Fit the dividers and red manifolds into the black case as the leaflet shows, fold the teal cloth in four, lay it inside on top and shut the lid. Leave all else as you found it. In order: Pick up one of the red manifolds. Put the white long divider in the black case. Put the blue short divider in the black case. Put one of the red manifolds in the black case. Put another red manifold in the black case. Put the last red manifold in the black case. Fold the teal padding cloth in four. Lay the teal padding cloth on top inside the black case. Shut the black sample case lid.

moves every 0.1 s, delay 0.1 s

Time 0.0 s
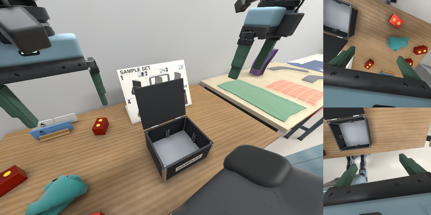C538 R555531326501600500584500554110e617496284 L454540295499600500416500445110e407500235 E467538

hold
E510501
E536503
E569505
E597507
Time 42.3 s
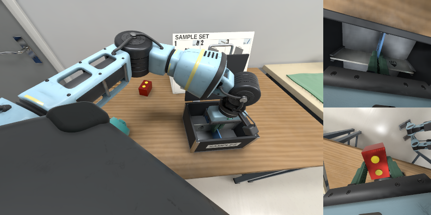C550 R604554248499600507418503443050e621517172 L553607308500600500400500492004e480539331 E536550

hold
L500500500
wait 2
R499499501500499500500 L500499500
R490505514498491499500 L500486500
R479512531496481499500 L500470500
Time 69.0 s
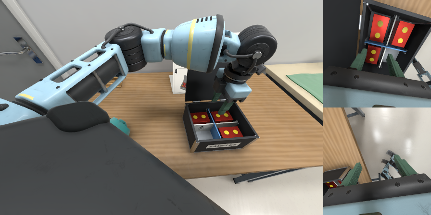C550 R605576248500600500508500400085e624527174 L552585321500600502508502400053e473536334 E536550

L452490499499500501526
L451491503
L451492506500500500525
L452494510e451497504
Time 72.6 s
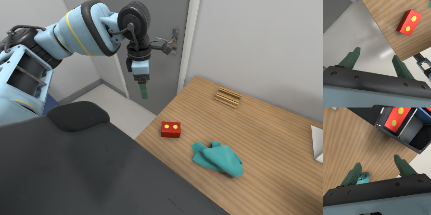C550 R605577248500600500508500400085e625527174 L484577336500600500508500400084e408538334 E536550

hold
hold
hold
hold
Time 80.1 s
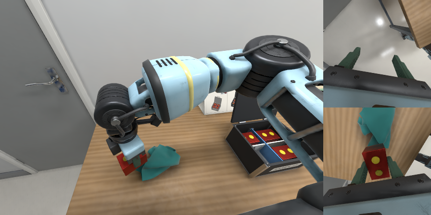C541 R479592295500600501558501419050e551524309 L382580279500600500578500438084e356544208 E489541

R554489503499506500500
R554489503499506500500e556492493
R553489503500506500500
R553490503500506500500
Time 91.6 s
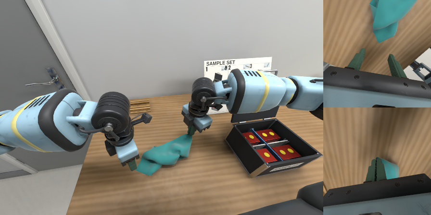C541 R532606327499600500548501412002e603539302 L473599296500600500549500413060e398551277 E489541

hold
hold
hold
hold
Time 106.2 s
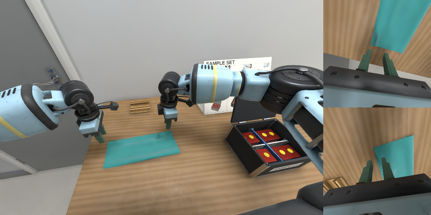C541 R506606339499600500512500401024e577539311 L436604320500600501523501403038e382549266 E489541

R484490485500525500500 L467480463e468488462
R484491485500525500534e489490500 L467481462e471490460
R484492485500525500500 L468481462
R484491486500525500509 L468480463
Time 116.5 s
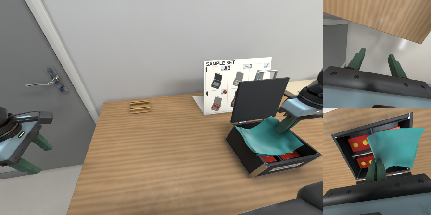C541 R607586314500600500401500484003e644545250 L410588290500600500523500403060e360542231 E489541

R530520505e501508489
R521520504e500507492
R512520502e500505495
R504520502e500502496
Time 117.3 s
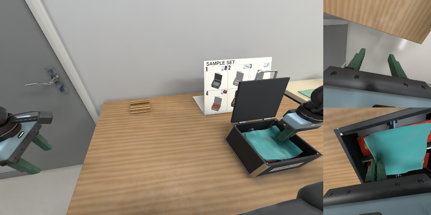C541 R618601316500600500401500484003e645549244 L410588290500600500523500403060e360542231 E489541

hold
R499500500500500501517
hold
hold
hold
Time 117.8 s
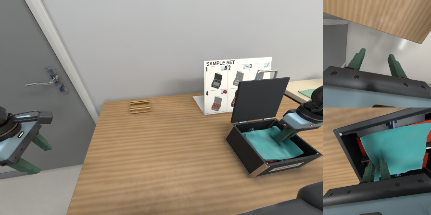C541 R618601316499600500401499484020e645549244 L410588290500600500523500403060e360542231 E489541

R501499500
R507494501
R512488502500502500500
R509479502502509503500
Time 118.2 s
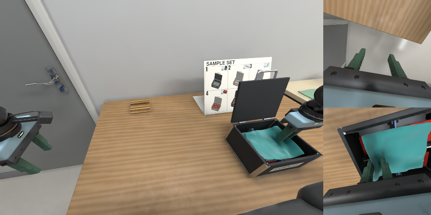C541 R620599316499600500401499484020e645549244 L410588290500600500523500403060e360542231 E489541

R503472502504517506503
R497469502504521508500
R493470503504522509505
R490471504502523510500
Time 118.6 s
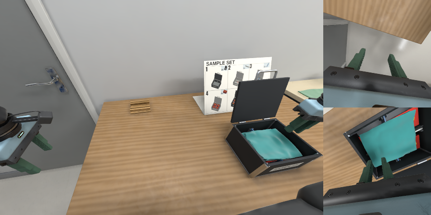C541 R621587317491599507401490509028e646549242 L410588290500600500523500403060e360542231 E489541

R488472505502522511504
R487473506502522511500
R487473505501522511505
R487472506501522512500
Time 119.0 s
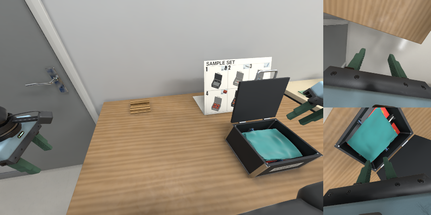C541 R616575320479597515413474542037e646549242 L410588290500600500523500403060e360542231 E489541

R487472507502522512505
R488473509502522511500
R488472513501521511500
R488472521500519512500
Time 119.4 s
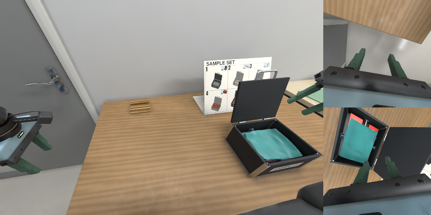C541 R610562323470591527437460566042e646548243 L410588290500600500523500403060e360542231 E489541

R489472529499517513500
R490471536499516513500
R490471540498516513500
R490471541498516513500
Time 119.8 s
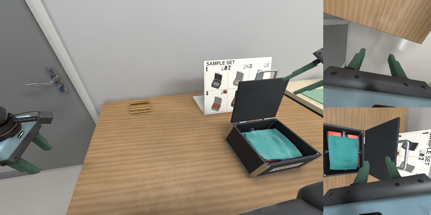C541 R605550337461585534465451580042e643542252 L410588290500600500523500403060e360542231 E489541

R490474538498514512500
R494484524499509507500e492488514
R498494508
hold
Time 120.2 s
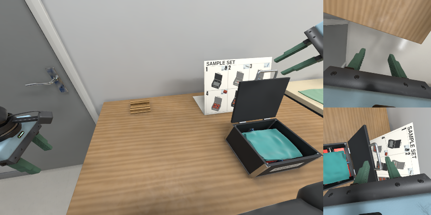C541 R602541350455581539486451586042e639535263 L410588290500600500523500403060e360542231 E489541

R501501499
hold
hold
R495508504
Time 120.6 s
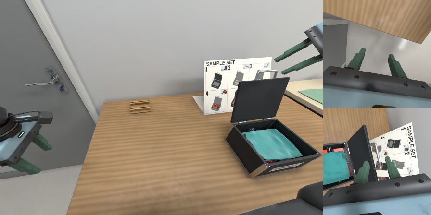C541 R602541350456580540486450586042e639535263 L410588290500600500523500403060e360542231 E489541

R491516508
R489520510
R490518509
R494511505
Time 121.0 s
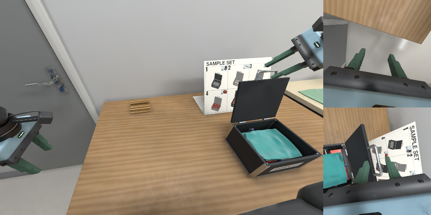C541 R599548353456581539486450586042e639536264 L410588290500600500523500403060e360542231 E489541

hold
R500500500
R500500500500500500496
hold
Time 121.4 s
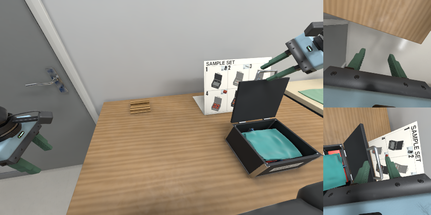C541 R598549354456580540486450586042e638536264 L410588290500600500523500403060e360542231 E489541

R500500500500500500496
hold
R500500500500500500496
hold
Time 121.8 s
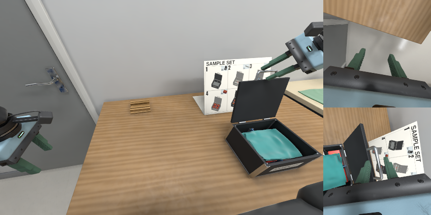C541 R598549354456580540486450586030e638536264 L410588290500600500523500403060e360542231 E489541

R500500500500500500496
hold
R500500500500500500496
hold
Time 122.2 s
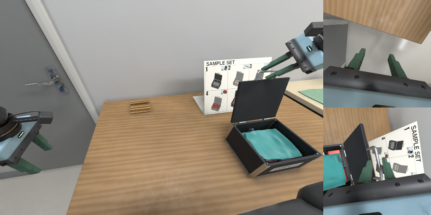C541 R598549354456580540486450586022e638536264 L410588290500600500523500403060e360542231 E489541

R500500500500500500496
hold
R500500500500500500496
hold
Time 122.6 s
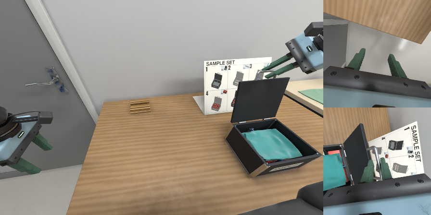C541 R598549354456580540486450586015e638536264 L410588290500600500523500403060e360542231 E489541

R500500500500500500496
hold
R500501500500500500497
hold
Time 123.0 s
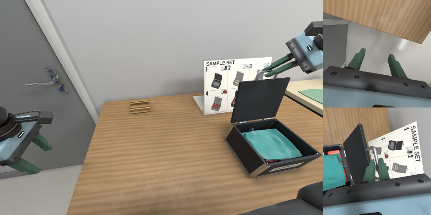C541 R598549354456580540487450586008e638536264 L410588290500600500523500403060e360542231 E489541

R500501499500500500497
hold
hold
hold
R503497481495499500500
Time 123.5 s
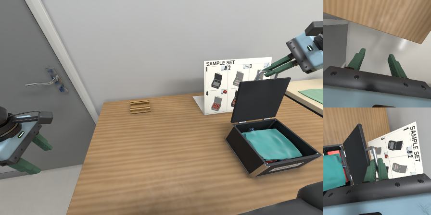C541 R598549354456580540487450585008e638537264 L410588290500600500523500403060e360542231 E489541

R506494463491499499500
R508495454490499499500
R508499453490499499506
R508503455490499499500
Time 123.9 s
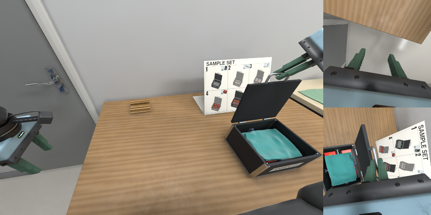C541 R600547342456584532486458590008e641538259 L410588290500600500523500403060e360542231 E489541

R508506456490500499500
R507510456490500499500
R507514456490500500500
R507518458491500500500
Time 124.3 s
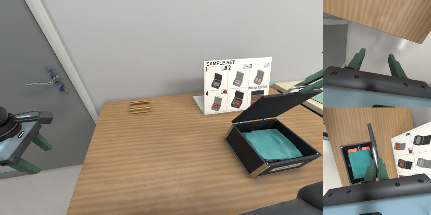C541 R603549322457588520485471594008e644543249 L410588290500600500523500403060e360542231 E489541

R506521460492500500500
R506524463492500500500
R506527465492500500500e501517473
R505531469492500500500
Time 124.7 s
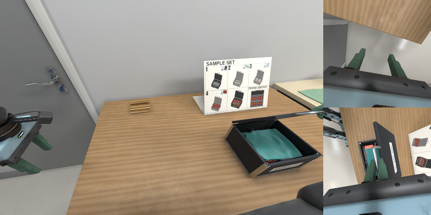C541 R605558305457590509484482597008e646549237 L410588290500600500523500403060e360542231 E489541

R504533472493501500500e500508468
R504536475494501500500e498506469
R503537478494500500500
R502537482495500500500
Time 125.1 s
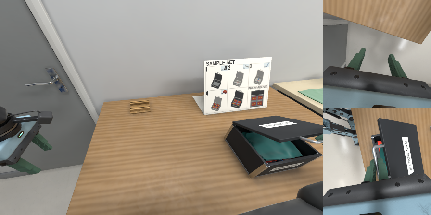C541 R607573292458591500484492598008e646555224 L410588290500600500523500403060e360542231 E489541

R502536486496501500500
R501529491497501501500e497506487
R500521495
R500516497499501500500
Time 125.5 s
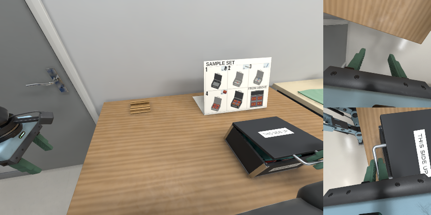C541 R608589286458591495483498599008e645558215 L410589291500600500523500403060e360543231 E489541

R500515497499501500500
R500511498499501500500
R500508498
R500507499
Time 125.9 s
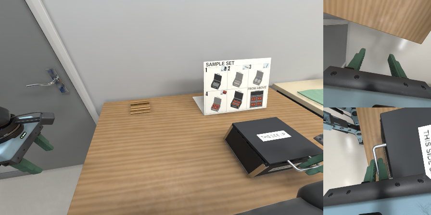C541 R609596285458591494484499599008e644558214 L410589291500600500523500403060e360543231 E489541

R500506499
R500503499
hold
hold
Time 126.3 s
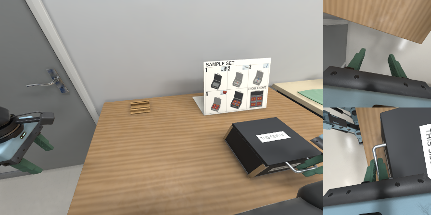C541 R609598285458591494484499599008e644558213 L410589291500600500523500403060e360543231 E489541

R500500500500500500500
hold
hold
hold
R500500500500500500500
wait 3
R500500500500500500520
hold
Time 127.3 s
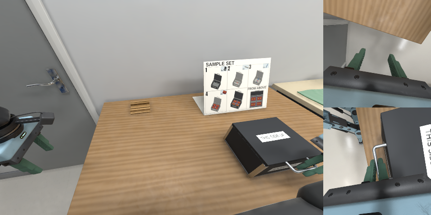C541 R609598285458591494483499599008e644558213 L410589291500600500523500403060e360543231 E489541

hold
hold
R501497500500501500500
R506487500499501500500
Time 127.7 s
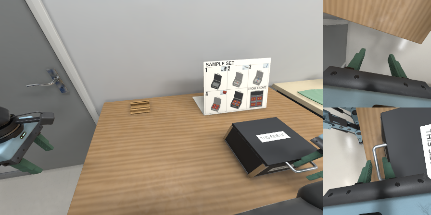C541 R609598285458591494483499598028e644558213 L410589291500600500523500403060e360543231 E489541

R512477501499501500500
R515471502
R517470502500500500525e503487505
R523469503e503478505 Le500499500
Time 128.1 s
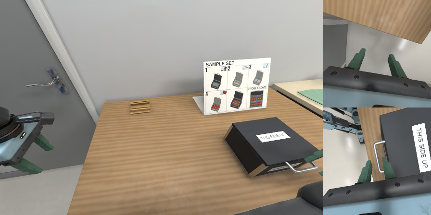C541 R613589285458591494484500599028e645556215 L410589291500600500523500403060e360543231 E489541

R529467505499500500540e503474507
R532466505499500500540e502474508 Le500501500
R530470505500500500540e501476508
R517482503500500500532e500487505
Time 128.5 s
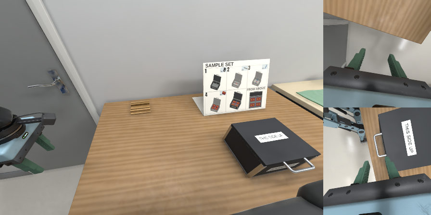C541 R625576288458591493484500599047e646547218 L410590291500600501523501403060e360543231 E489541

R506493501
hold
hold
hold
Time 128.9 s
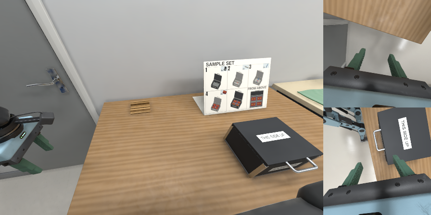C541 R630570288458590493484500599079e646542218 L410589291500600500523500403060e360543231 E489541

hold
hold
hold
hold
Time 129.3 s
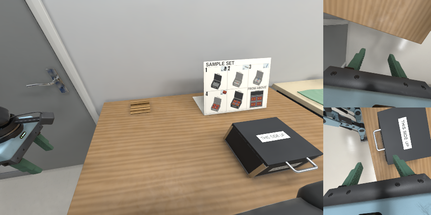C541 R630570288458591493484500599079e646542218 L410589291500600500523500403060e360543231 E489541

hold
hold
hold
hold
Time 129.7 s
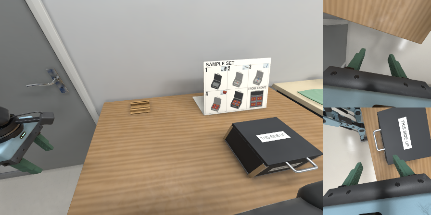C541 R630570288458591493484500599079e646542218 L410589291500600500523500403060e360543231 E489541

done
